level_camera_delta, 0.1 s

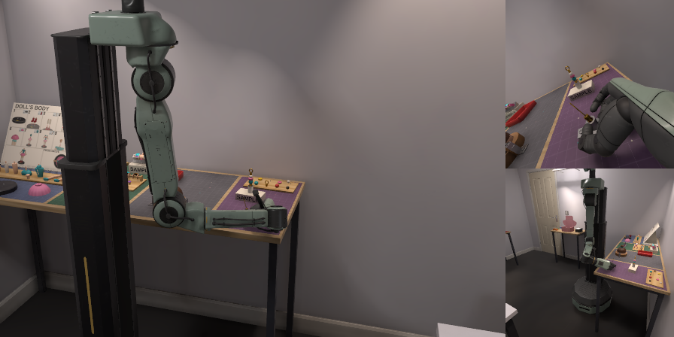R -6 809 1732, -71 45 53, 60 0 80, 17, tips 22 30 129, 23 80 130, 8 52 88, -13 50 78. Base. Camera 1637, 1 35 94, 100 -2 0

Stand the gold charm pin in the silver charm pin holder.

R500500500497500496497t500503499i500499500m500500501r500499505 B500500500
